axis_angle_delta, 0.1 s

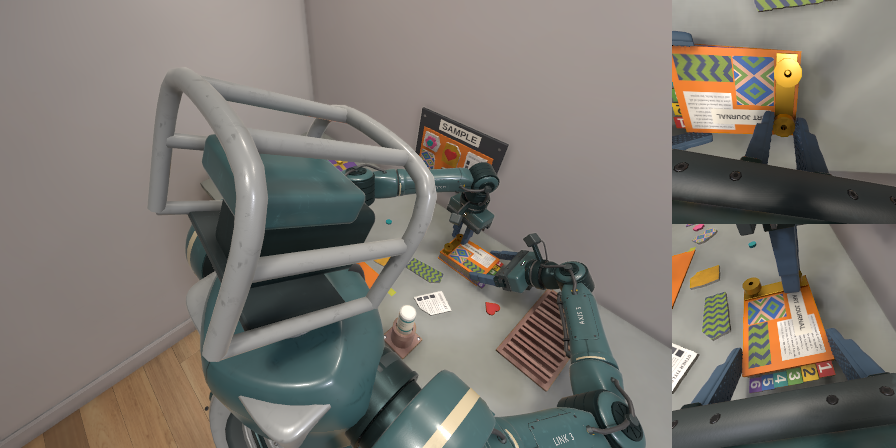R 564 -62 35, -1 82 -57, 100 1 -1, 92. L 589 37 50, -2 0 -100, 18 98 0, 24. Base. Camera -54 -208 774, 42 53 -73, 75 -66 -4

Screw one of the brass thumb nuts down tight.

right position: 0.0 0.0 0.0; rotation: 0.45 -0.02 0.89 0.3; gripper: 8.6
left position: 0.1 0.0 0.0; rotation: -0.04 -0.02 -1.00 16.5; gripper: 1.8
